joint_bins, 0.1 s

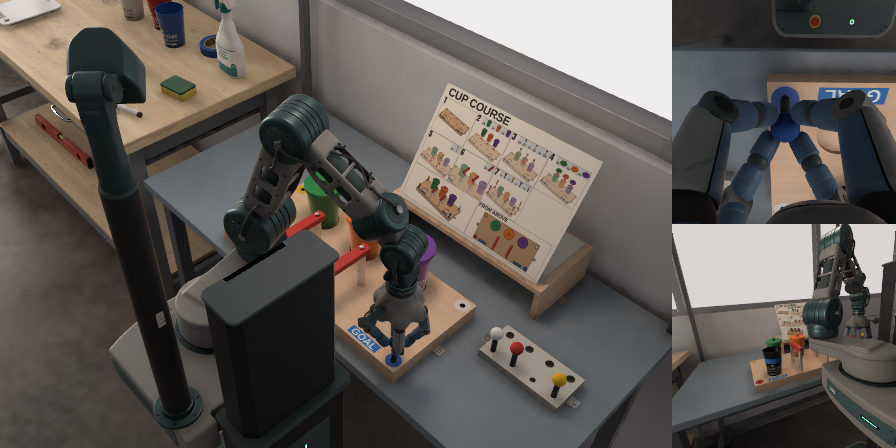R joints 77 84 13 124 0 43 -117, -203 -261 68, 0 0 -100, 72 -70 0, 22, tips 0 -20 157, 22 0 157, 0 21 157, -19 0 157. Torso joints 593. Base. Camera -794 437 1226, 55 -49 -68, -67 -74 0

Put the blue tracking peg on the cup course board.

128 128 130 128 128 126 128 11 128 128 128 128 128 128 128 128 128 127 128 128 128 128 128 128
